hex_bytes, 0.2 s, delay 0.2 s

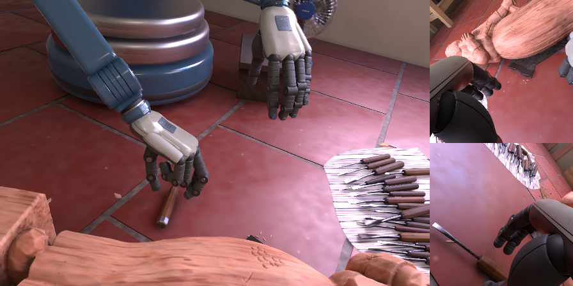R -42 552 585, 2 99 -16, 99 -4 -13, 60, tips 21 25 177, 33 106 178, 9 105 178, -14 57 94, -30 55 85. L 155 353 717, 0 100 0, -25 0 97, 136, tips 21 15 175, 30 -148 177, 6 -149 178, -18 -150 173, -40 -147 146. Camera 592, 6 58 81, 99 -10 0

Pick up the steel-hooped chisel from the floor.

8037F983D800800800A9C8018298008007D78008007D6800800800800800800800800800800800800800000800800800800800800800800800800800800800800800
